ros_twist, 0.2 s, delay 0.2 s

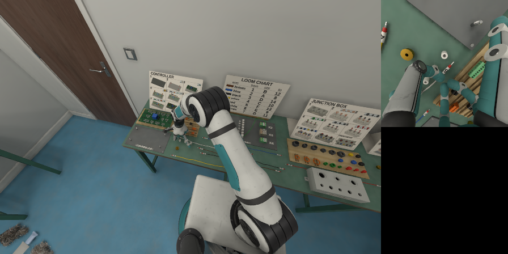R 477 406 884, 1 2 -100, 94 -34 0, 11, tips 0 -13 131, 112 -36 130, 8 11 131, -8 11 131, -109 -35 133. Base. Camera 11 208 1760, 53 14 -83, 25 -97 0

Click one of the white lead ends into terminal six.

twist: {linear: {x: 0.000, y: 0.001, z: -0.044}, angular: {x: 0.00, y: 0.00, z: 0.00}}
gripper: {position: 0.014}
thumb: {thumb_x: 0.000, thumb_y: 0.000, thumb_z: 0.000}
index: {index_x: 0.000, index_y: 0.000, index_z: 0.000}
middle: {middle_x: 0.000, middle_y: 0.000, middle_z: 0.000}
ring: {ring_x: 0.000, ring_y: 0.000, ring_z: 0.000}
little: {little_x: -0.009, little_y: -0.001, little_z: -0.009}
cmd_vel: {linear: {x: 0.000, y: 0.000}, angular: {z: 0.00}}
